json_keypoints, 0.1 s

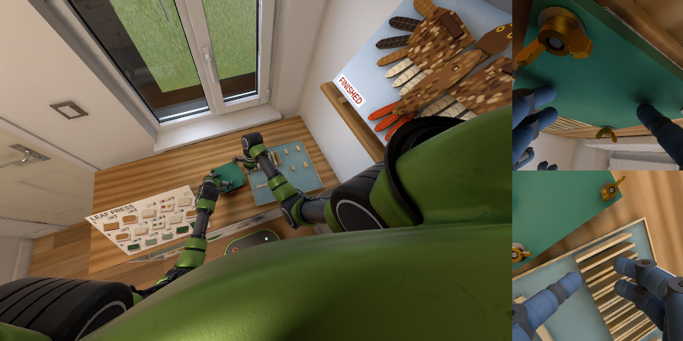R 518 -128 923, 35 -1 -93, 88 -33 34, 29, tips 0 -24 145, 12 23 147, -12 22 146. L 503 22 869, 33 -54 -78, 79 60 -8, 73, tips 0 45 145, 12 -46 146, -12 -44 146. Base. Head -20 64. Camera 87 -20 1771, 41 -14 -90, -34 -94 0
{"right": {"points": [475.8, -127.2, 1034.9, 496.7, -119.7, 914.4, 540.0, -136.0, 930.9], "thumb": [0.0, -23.6, 145.3], "index": [11.5, 22.9, 146.8], "middle": [-11.5, 22.4, 146.1]}, "left": {"points": [463.1, 86.3, 961.9, 540.2, 50.2, 865.2, 466.0, -6.1, 872.2], "thumb": [0.0, 45.3, 145.2], "index": [11.5, -46.0, 145.8], "middle": [-11.5, -44.5, 146.4]}, "base": [0.0, 0.0, 0.000], "head": [-0.343, 1.125]}

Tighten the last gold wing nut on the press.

{"right": {"points": [459.4, -137.1, 1028.1, 485.6, -126.9, 908.8, 531.0, -126.0, 929.2], "thumb": [0.0, -23.7, 145.3], "index": [11.5, 23.3, 146.0], "middle": [-11.5, 22.7, 146.2]}, "left": {"points": [462.5, 85.8, 953.2, 539.0, 50.8, 855.6, 464.3, -6.1, 862.8], "thumb": [0.0, 46.4, 145.6], "index": [11.5, -44.9, 146.7], "middle": [-11.5, -45.1, 146.2]}, "base": [0.0, -0.1, 0.000], "head": [-0.342, 1.125]}
